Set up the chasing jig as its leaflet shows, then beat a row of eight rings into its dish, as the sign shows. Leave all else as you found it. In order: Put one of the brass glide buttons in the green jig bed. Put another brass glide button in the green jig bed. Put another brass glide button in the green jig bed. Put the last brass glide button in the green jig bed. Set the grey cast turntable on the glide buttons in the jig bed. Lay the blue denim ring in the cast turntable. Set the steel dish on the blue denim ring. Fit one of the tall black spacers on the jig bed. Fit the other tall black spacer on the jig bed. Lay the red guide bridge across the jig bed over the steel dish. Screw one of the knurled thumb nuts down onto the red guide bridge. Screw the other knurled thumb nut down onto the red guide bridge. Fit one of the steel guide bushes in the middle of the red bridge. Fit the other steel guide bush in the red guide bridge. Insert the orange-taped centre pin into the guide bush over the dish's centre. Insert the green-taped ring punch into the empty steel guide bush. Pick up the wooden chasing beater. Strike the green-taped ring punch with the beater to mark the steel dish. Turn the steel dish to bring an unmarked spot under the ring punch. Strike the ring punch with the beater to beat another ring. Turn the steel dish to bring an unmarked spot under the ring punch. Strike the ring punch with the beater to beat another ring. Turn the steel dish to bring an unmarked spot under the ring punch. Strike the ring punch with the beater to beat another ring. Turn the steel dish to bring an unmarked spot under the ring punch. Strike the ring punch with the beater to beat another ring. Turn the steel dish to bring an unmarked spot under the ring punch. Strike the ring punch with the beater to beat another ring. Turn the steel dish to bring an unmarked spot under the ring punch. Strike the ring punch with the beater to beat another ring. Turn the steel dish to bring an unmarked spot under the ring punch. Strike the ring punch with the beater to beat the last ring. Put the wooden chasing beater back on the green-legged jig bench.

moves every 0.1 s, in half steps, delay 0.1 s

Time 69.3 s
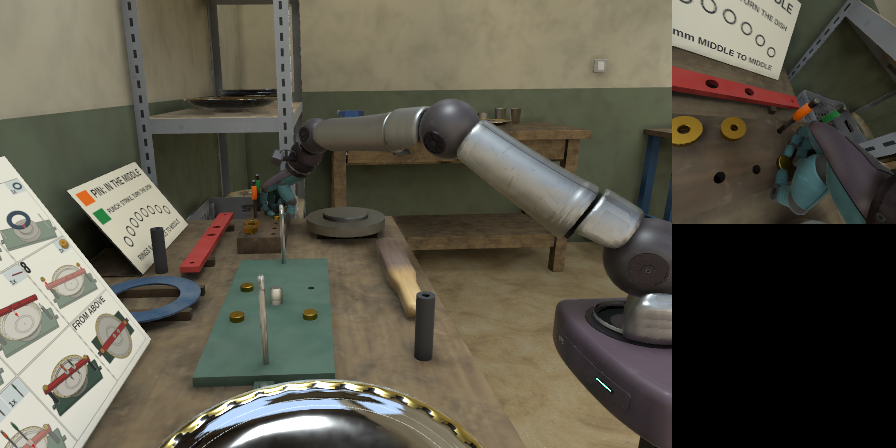C516 R464579530500600500419500559008t517530606i518562607m506543573r490540564l479539558e548518452

R502484498t500509497i501491497m500500497r500500497l501501497
R502470498i501490496m500500497
R506454496m500500497r500500497e501492492
R523444482500498500500m500500497r500501497l500500498
R545442458500496500500
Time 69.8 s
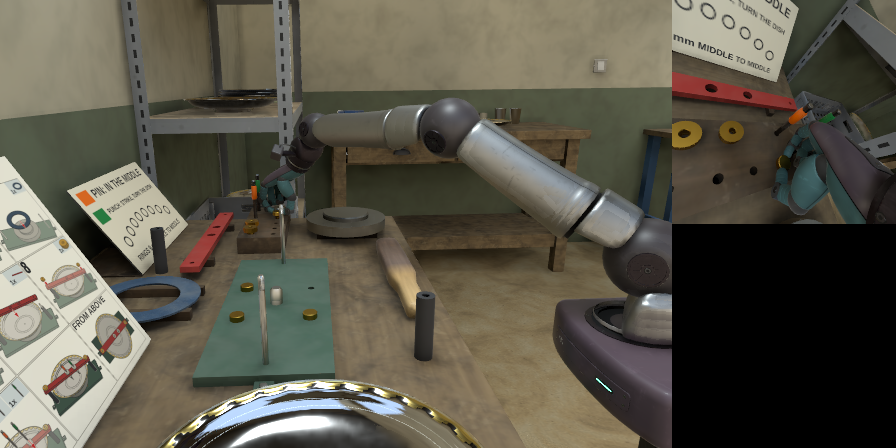C516 R464575530500600500419500559007t517530607i518562608m507543568r490540560l479540554e548518451

R566440424500492500500m500500497r500501498l500501498
R577444393500488500500
R577452369500484500500
R572460357500480500500m500501499r499501499l500501499
R564468350500478500500
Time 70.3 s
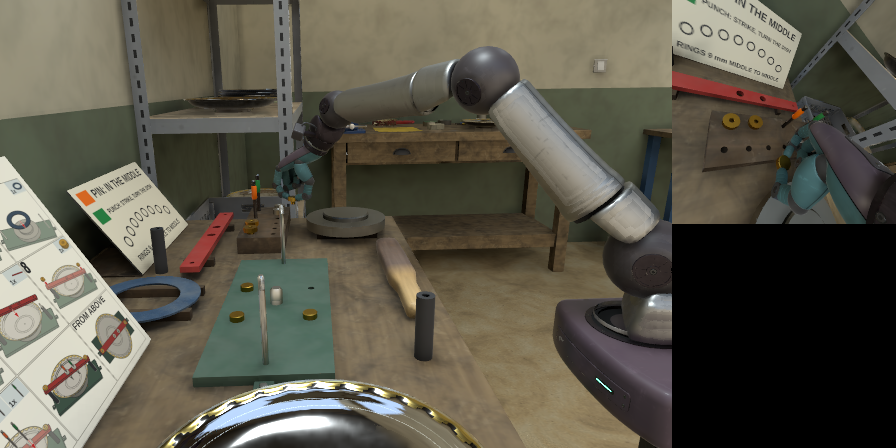C516 R477563514500600500415500553007t517530607i518562608m507543564r491541557l479541552e559497436

R557474347500478498500
R549482343500480498500m500501499r500501499
R543490340500480498500
R533500339498478498500
R525510339498478500500
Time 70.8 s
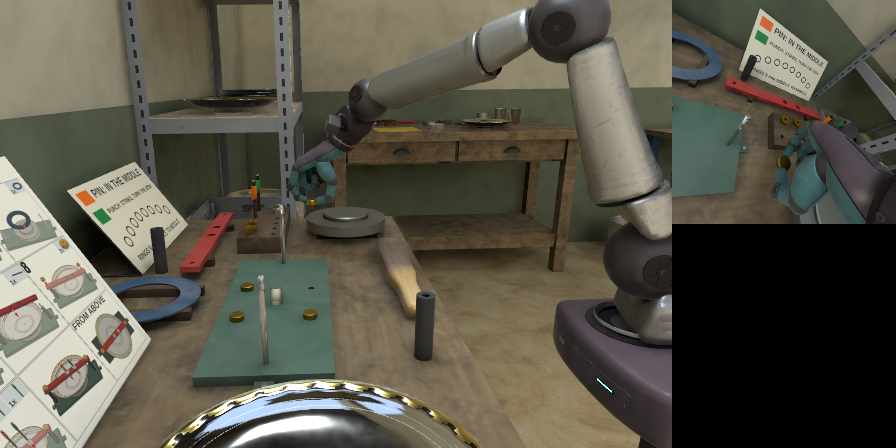C516 R488558481500600501408499540008t517530607i518562608m506545563r490543556l478542551e580481418

R515526342498478500500
R507544347500478500500
R495568366500480498500
R487586389500484498500
R484586427498488500500
